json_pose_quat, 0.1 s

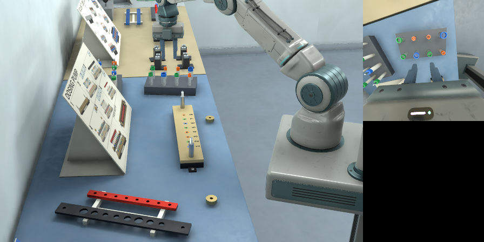R 621 -353 161, -1 -1 -100, -98 -19 1, 33. Base. Camera 64 1327 844, 26 -84 -48, -96 -29 -1
{"arm": {"position": [0.621, -0.353, 0.161], "rotation": [0.006, 0.770, -0.638, -0.002], "gripper": 0.033}, "base": [0.000, 0.000, 0.000]}

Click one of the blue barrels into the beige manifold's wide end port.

{"arm": {"position": [0.645, -0.358, 0.131], "rotation": [0.005, 0.825, -0.564, 0.003]}}
